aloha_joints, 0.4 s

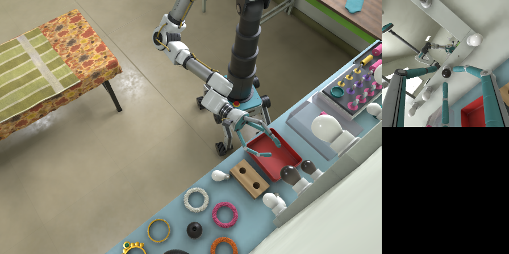R joints -3 35 -15 111 66 -4 139, 651 -210 231, 90 44 5, 11 -10 -99, 48, tips 0 -32 198, 26 15 198, -26 15 198. Torso joints 479. Base. Camera 973 -588 1194, -46 12 -88, 32 95 -4
[-0.061, 0.606, -0.266, 1.943, 1.147, -0.062, 2.418, 0.27, 0.000, -0.032, 0.198, 0.026, 0.015, 0.198, -0.026, 0.015, 0.198, 0.479, 0.000, 0.000, 0.000]

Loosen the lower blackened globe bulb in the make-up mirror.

[-0.029, 0.144, -0.129, 1.885, 0.762, -0.309, 2.349, 0.35, 0.000, -0.037, 0.200, 0.033, 0.019, 0.200, -0.033, 0.019, 0.200, 0.479, 0.000, 0.000, 0.000]
